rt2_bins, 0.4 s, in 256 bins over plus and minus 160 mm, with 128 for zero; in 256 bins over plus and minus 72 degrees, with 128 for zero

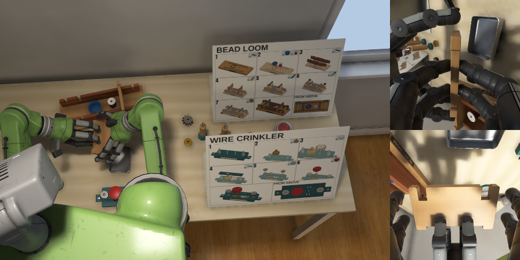R 419 -10 137, 0 64 -76, -100 1 0, 126, tips 19 -73 147, 18 72 147, -18 72 147, -18 -72 146. L 420 15 145, -1 -77 -64, 0 64 -77, 3, tips 18 9 145, 18 -10 146, -18 -10 146, -18 9 146. Base. Camera -103 -269 1469, 37 -2 -93, -6 -100 0

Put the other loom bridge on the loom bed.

0 128 115 143 128 128 128 0 128 128 128 128 128 128 128 128 128 128 128 128 128 128 128 128 128 128 255 128 128 128 128 128 128 128 128 128 128 128 128 128 128 128
